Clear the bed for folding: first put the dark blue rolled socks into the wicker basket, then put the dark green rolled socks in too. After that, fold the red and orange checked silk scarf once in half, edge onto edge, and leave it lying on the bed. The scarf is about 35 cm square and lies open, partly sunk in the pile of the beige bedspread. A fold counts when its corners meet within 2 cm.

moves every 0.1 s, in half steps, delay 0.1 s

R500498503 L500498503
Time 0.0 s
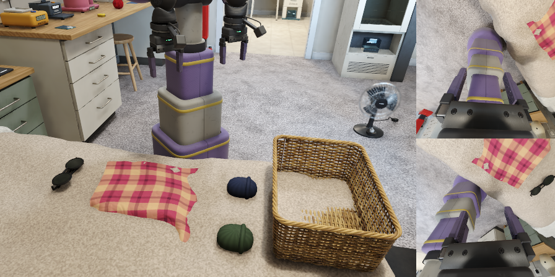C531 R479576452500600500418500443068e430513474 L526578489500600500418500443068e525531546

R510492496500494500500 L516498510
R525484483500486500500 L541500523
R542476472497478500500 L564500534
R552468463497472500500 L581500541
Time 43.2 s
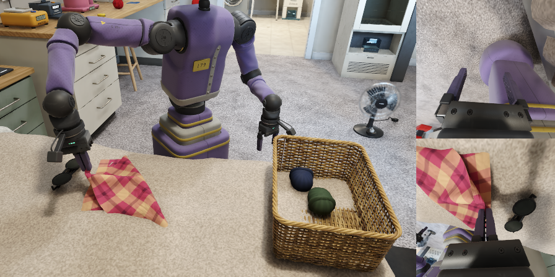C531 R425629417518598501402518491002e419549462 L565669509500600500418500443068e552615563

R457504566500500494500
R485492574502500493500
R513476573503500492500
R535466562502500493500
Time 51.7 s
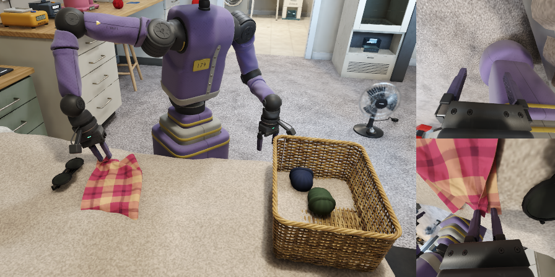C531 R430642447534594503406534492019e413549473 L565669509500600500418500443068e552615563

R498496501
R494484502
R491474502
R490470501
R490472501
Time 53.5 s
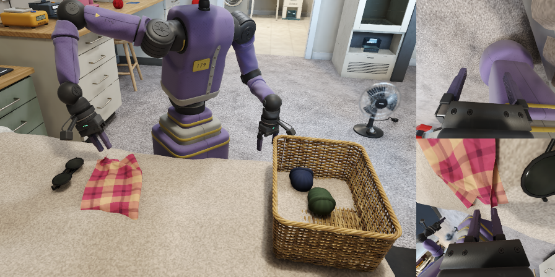C531 R432634448542590489411543515029e410546486 L565669509500600500418500443068e552615563

R522500507495530488500e494512529
R522498504495530488500
R522498504495530488500
R521498506496530490500
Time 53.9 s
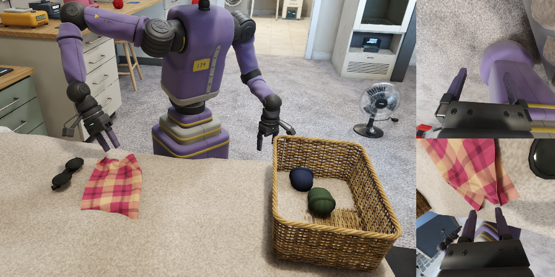C531 R437634449546586476421552534034e409548493 L565669509500600500418500443068e552615563

R521498506498532489500
R520500504495530488500
R517500504496526490500
R512498505498520491500
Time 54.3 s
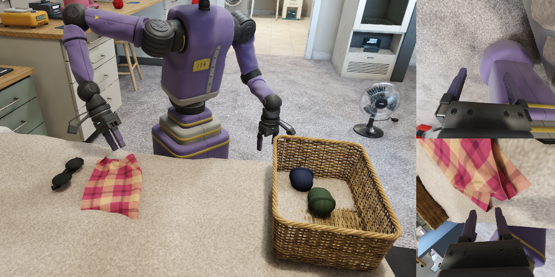C531 R442634449545581463436559549034e409550497 L565669509500600500418500443068e552615563

R510498505498514494500
R505498503499508498500
hold
hold
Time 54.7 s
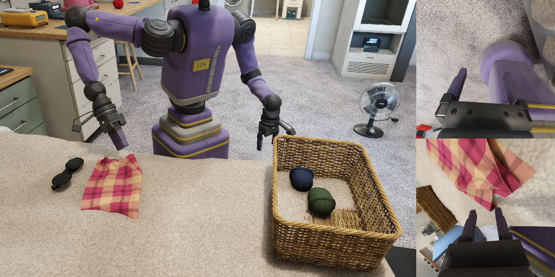C531 R443634450544579458443561555034e409551499 L565669509500600500418500443068e552615563

R507510496
R512520492
R512522490
R512520490
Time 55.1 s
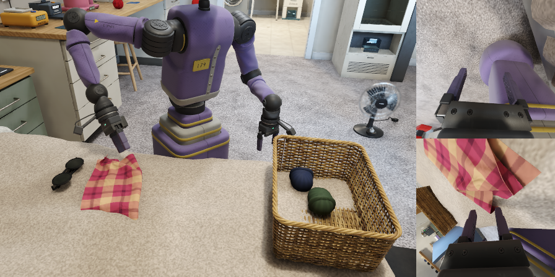C531 R445637448544579458443561554034e408554495 L565669509500600500418500443068e552615563

R512520492
R510516494
R506508498
hold
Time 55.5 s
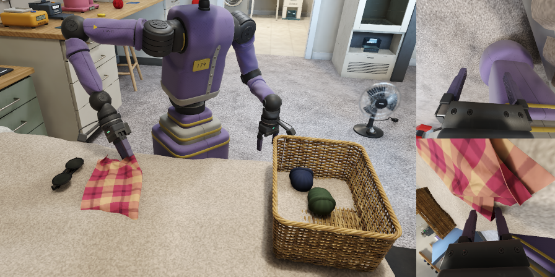C531 R447641446544579458443561554033e408557492 L565669509500600500418500443068e552615563

R502506499
hold
R502506499499500498467
hold
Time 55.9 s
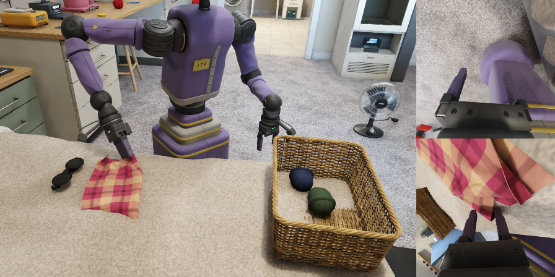C531 R447641446544579458442561554033e408557492 L565669509500600500418500443068e552615563

hold
hold
hold
hold
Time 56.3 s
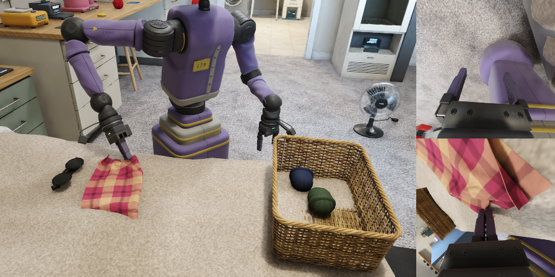C531 R448642446544579457443561554002e408558492 L565669509500600500418500443068e552615563

hold
hold
R514494507500504500500
R529490512499510498500
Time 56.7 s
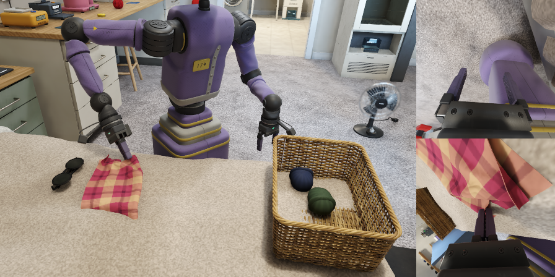C531 R449641446544579457443561555002e408558491 L565669509500600500418500443068e552615563

R537492515499512498500e501498480
R539498514499514498500e503502463
R536504511499512498500e505510454
R530508511499510498500e504516459
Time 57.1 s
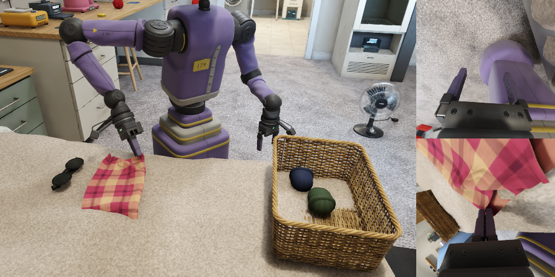C531 R457641449540578452450562560002e408558485 L565669509500600500418500443068e552615563

R518504508e505512475
hold
hold
hold
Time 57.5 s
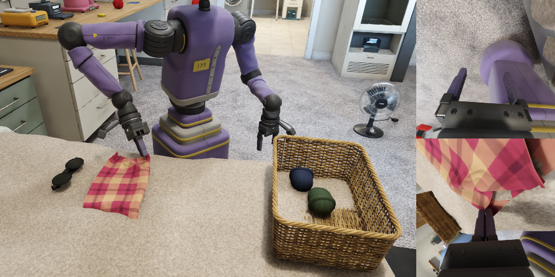C531 R459642450539578451451563561002e409560482 L565669509500600500418500443068e552615563

R500500500500502500518
hold
R500498503
hold
hold
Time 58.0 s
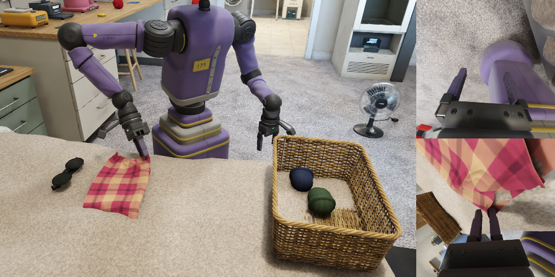C531 R459642450539578451452563561020e409560482 L565669509500600500418500443068e552615563

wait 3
R500498503
R492490509
R485482516500498500500e499476517
R476480518503494503500e502462511
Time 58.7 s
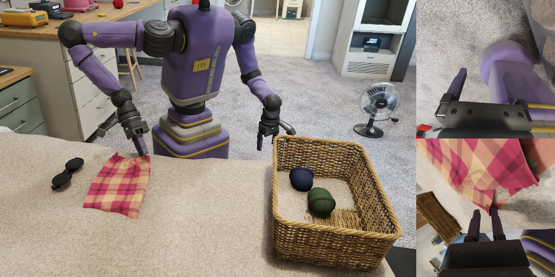C531 R457640451539578451451563561020e408557485 L565669509500600500418500443068e552615563

R469482516507488508500e507456505
R464488510509480513500
R463492506512476516500
R463494503513476518500
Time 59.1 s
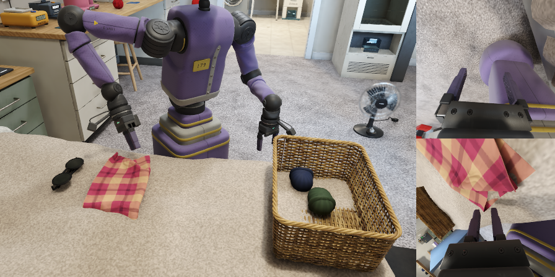C531 R450637454538584462438553557020e410547485 L565669509500600500418500443068e552615563

R462494501513474518500
R460494503513472518500
R460494503513474518500
R463494503513476518500
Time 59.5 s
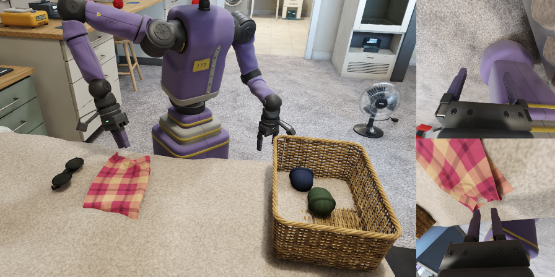C531 R441636454532592478421538548020e414539479 L565669509500600500418500443068e552615563

R464494504512476516500
R471494504509482513500
R480496501505488509500
R489498502
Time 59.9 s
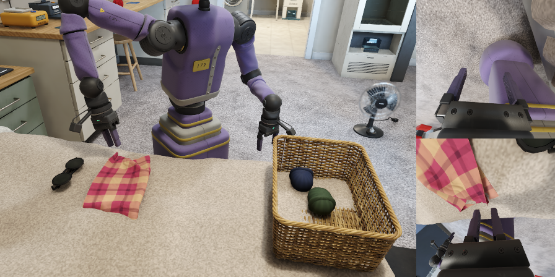C531 R435635454524596489411527538020e417536475 L565669509500600500418500443068e552615563

R496498501501498502500
hold
hold
R501508502501498504500
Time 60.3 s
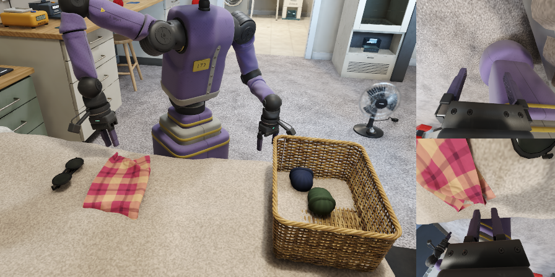C531 R435635454524597490411526537020e417536475 L565669509500600500418500443068e552615563

R504518502502496509500
R506522500502496511500
R507522502504498510500
R505520503504498510500
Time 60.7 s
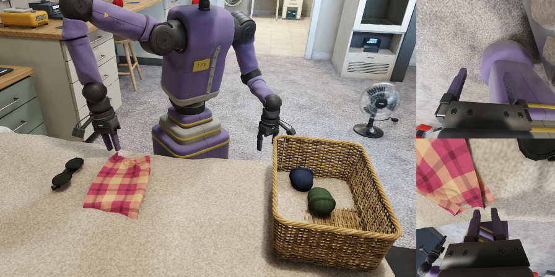C531 R436640454517598493408518536020e423538462 L565669509500600500418500443068e552615563

R504518505502498509500
R504512505
hold
hold
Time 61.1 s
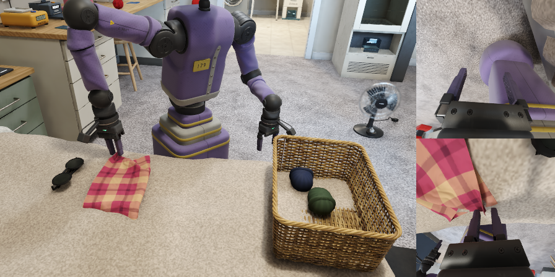C531 R437643454513599495407514535020e427540456 L565669509500600500418500443068e552615563

hold
hold
R498498501500500500481
hold
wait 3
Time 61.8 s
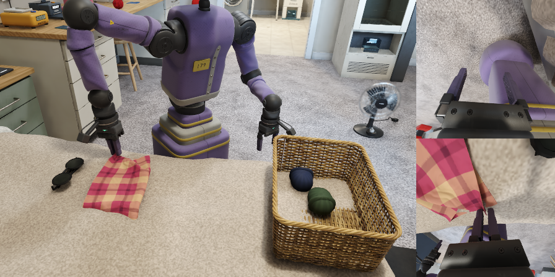C531 R436643454513599495407514535002e426540456 L565669509500600500418500443068e552615563

hold
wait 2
R498496501499498498500
R496496501499496496500
R496498501499496493500
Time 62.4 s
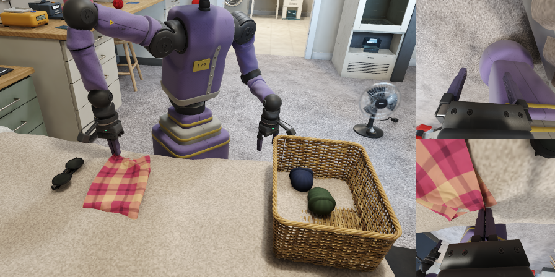C531 R436642454514599495407515534002e425540458 L565669509500600500418500443068e552615563

R496498501498496494500
R494498500498496494500
R494498500498496494500
R496498501498496494500
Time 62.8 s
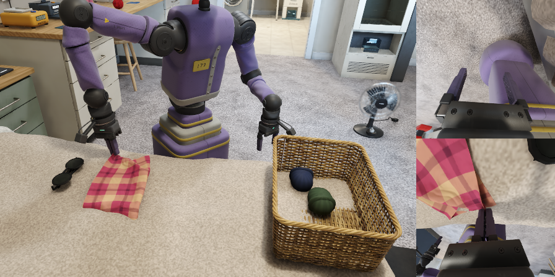C531 R435642453519598494407520531002e420541465 L565669509500600500418500443068e552615563

R496498501499496493500
R496498501499494493500
R494498500498494494500
R496498501498496494500
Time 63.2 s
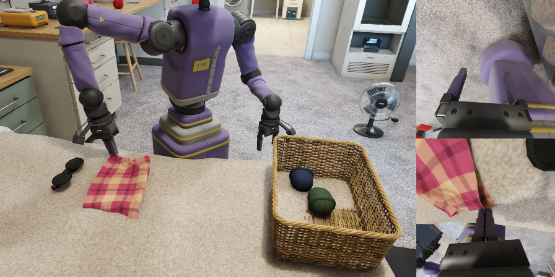C531 R434642453525597494407525527002e415543472 L565669509500600500418500443068e552615563

R496498501498496494500
R496498501499496496500
R497498500498496494500
R496498501498496494500
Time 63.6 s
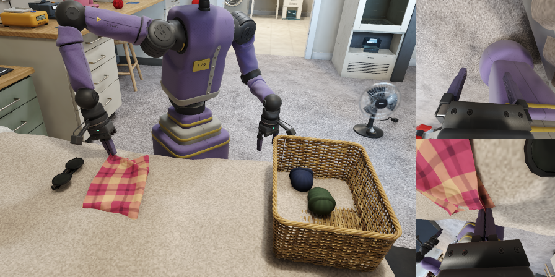C531 R434642453529596493407530524002e413545477 L565669509500600500418500443068e552615563

R496496501499496493500
R494498500499496493500
R496498501498496494500
R497498500498496494500
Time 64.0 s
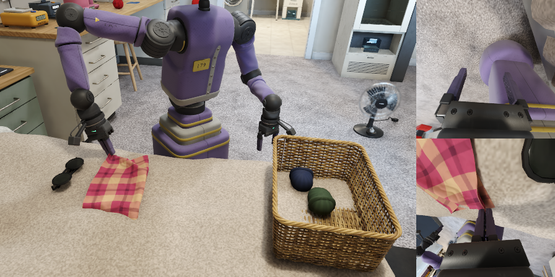C531 R433642453534594493408534521002e411547480 L565669509500600500418500443068e552615563

R497498500498496494500
R496498501498496494500
R497498503499496493500
R497498500499496493500
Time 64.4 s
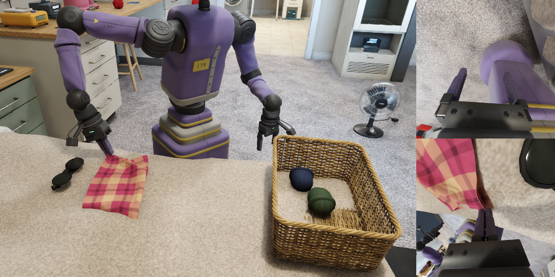C531 R432642452539592493410539517002e410550484 L565669509500600500418500443068e552615563

R497498500499496496500
hold
R498498501499500498500
hold
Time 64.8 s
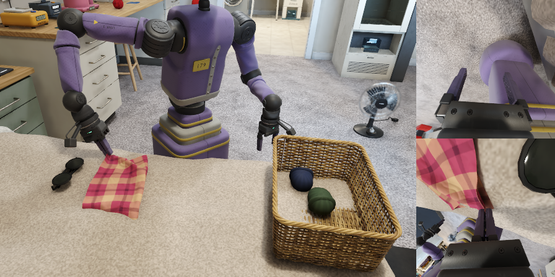C531 R431642452541591493410542515002e409551485 L565669509500600500418500443068e552615563

hold
hold
R501498502500500500511
hold
hold
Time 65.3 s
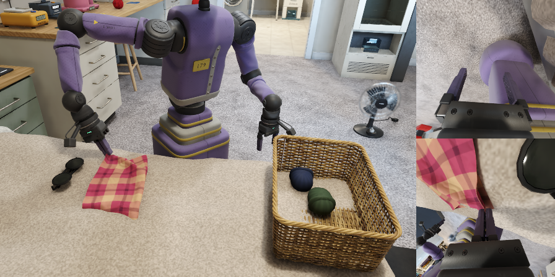C531 R431642452542591493411542515003e409551485 L565669509500600500418500443068e552615563

hold
hold
hold
R497494503
R493482504
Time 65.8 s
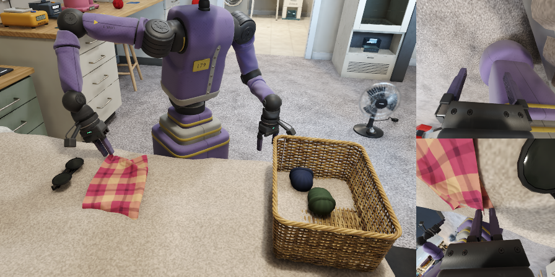C531 R431641452542591493411543515013e409551486 L565669509500600500418500443068e552615563

R488472505
R485468505
R487470503
R487472503
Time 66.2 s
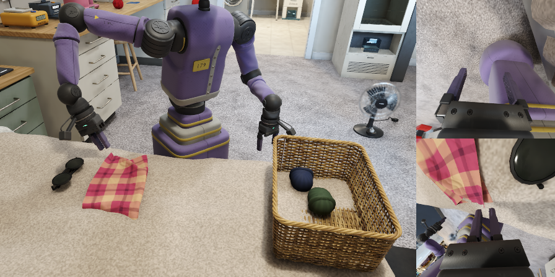C531 R428635453542591493411542515013e410547490 L565669509500600500418500443068e552615563

R490478504
R497488503
hold
hold
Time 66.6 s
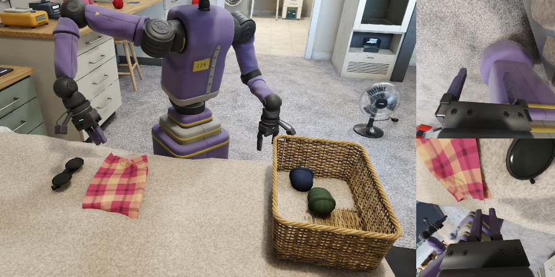C531 R427632453542591493411542515013e410545491 L565669509500600500418500443068e552615563

R510508499502500511487
R520514499504500523500
R528518499504500529500
R530522501504500529500
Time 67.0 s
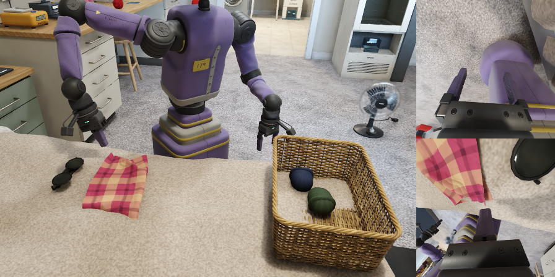C531 R431635452528596495405528516000e413540481 L565669509500600500418500443068e552615563

R523528502503500521500
R508532503502500511500
R497530505
R491522505500500503500
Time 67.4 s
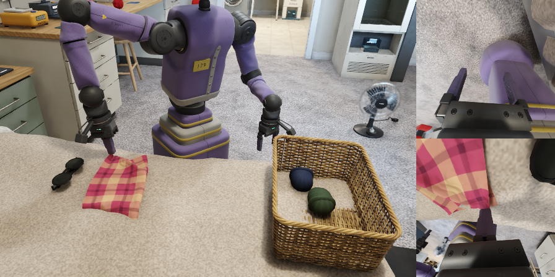C531 R433642452518598497403518516000e419541466 L565669509500600500418500443068e552615563

R493512504
hold
hold
hold
hold
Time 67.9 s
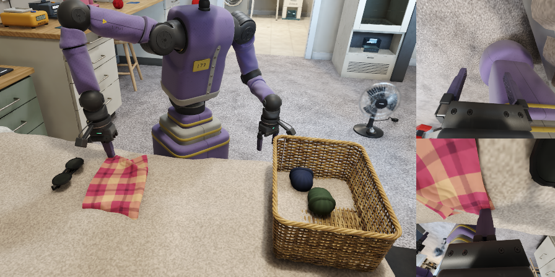C531 R433644453517599497403517516000e420542464 L565669509500600500418500443068e552615563

hold
R496498501
hold
R498498501
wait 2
R500500503
R501502502
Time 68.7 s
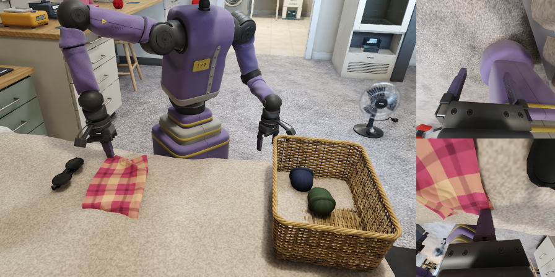C531 R432644452517599497403517516000e419542465 L565669509500600500418500443068e552615563

hold
R498500501
hold
hold
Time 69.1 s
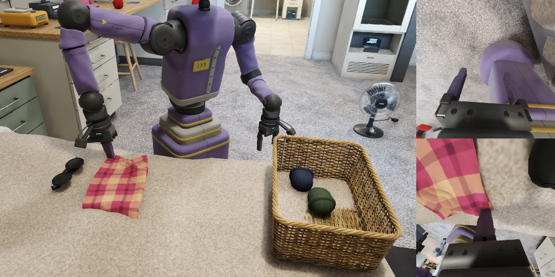C531 R432644452517599497403517516000e419543464 L565669509500600500418500443068e552615563

R496476501
R491452502
R491448505
R493456504
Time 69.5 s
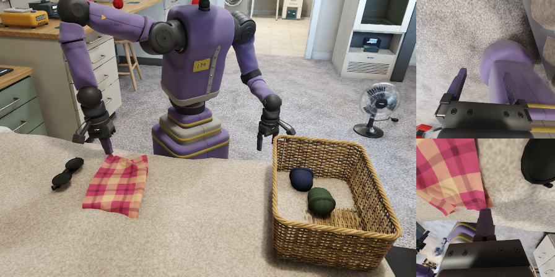C531 R431638452517599497403517516000e418537472 L565669509500600500418500443068e552615563

R496472501
R498490501
hold
hold
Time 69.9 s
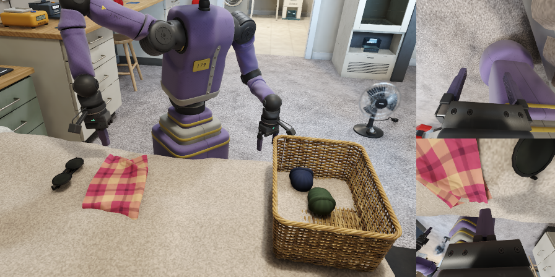C531 R430633453517599497403517516000e418535475 L565669509500600500418500443068e552615563

hold
hold
hold
R503498503
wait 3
R483472499500500500540
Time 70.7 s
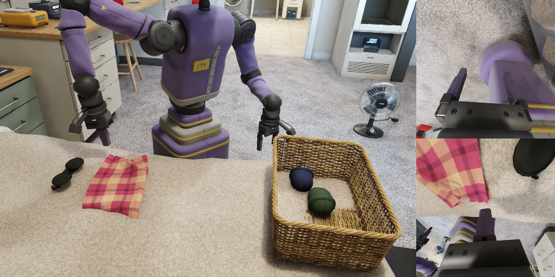C531 R431633453517599497403517516000e418534475 L565669509500600500418500443068e552615563

R469444495500500500540
R463426497500500500540
R461420497500500500540
R465432496499500498540
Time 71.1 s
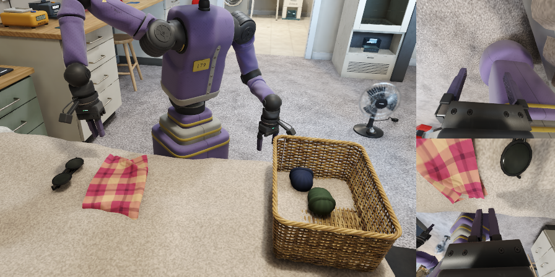C531 R425623452517599497403517516018e418530486 L565669509500600500418500443068e552615563

R475452498500500500536
R486474499500500500500
hold
hold
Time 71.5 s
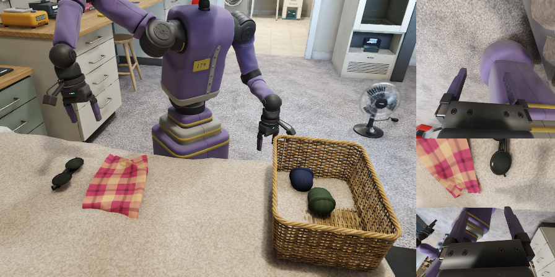C531 R419612451517598497403518516068e419528494 L565669509500600500418500443068e552615563

hold
R520508483500498503460
R540520460500496506460
R554528443501494507460
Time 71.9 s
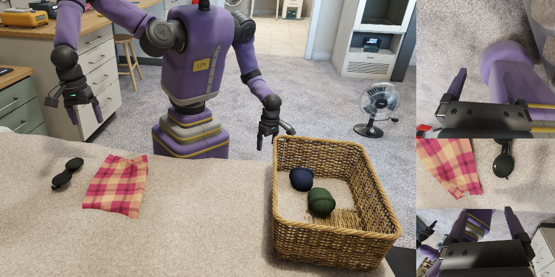C531 R424614446515599497402516515056e419528487 L565669509500600500418500443068e552615563

R562532434501492507463
R565534431500492506500
R567534431498492507500
R569534430498492507500
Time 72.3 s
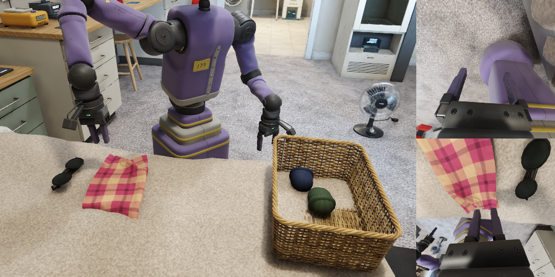C531 R438622431510600499401510509019e422534468 L565669509500600500418500443068e552615563

R567532431498494507500
R561530436500494506500
R557528443498492504500
R552522453497490503500e489628478 Le500500497
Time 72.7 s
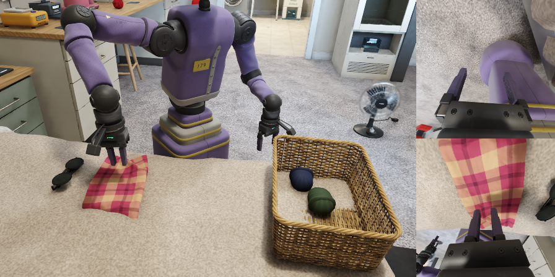C531 R452630416505600501400505503019e424550455 L565669509500600500418500443068e552615563

R531514465497496503500e482668510
R510508475498504504500e500642513
R508508482498504504500
R521508482498498504500
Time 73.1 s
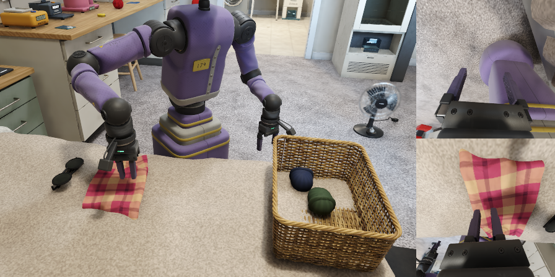C531 R457632410503600500400503502019e423576456 L565669509500600500418500443068e552615563

R523508480
R521510479500498503500
R525512473500496503500
R523510478
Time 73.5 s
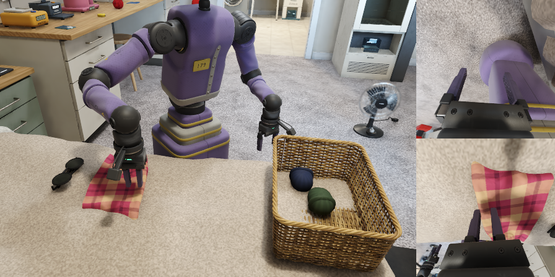C531 R462635404501600501400501500019e431585452 L565669509500600500418500443068e552615563

R513504491498498501500
hold
hold
hold
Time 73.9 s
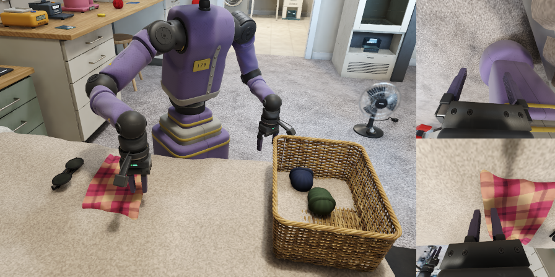C531 R464636403500600500400500499019e434587451 L565669509500600500418500443068e552615564

hold
R500512503
R500526503
R500530503
R500526503
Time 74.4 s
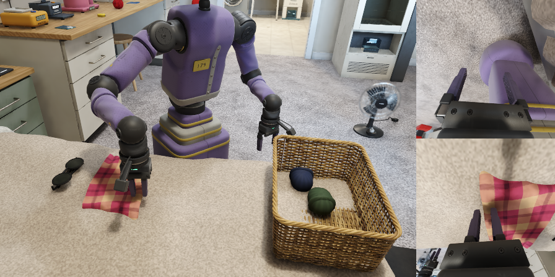C531 R464641403500600500400500499019e435589451 L565669509500600500418500443068e552615563

R500514503
hold
hold
R497506503500500500482
R493506504
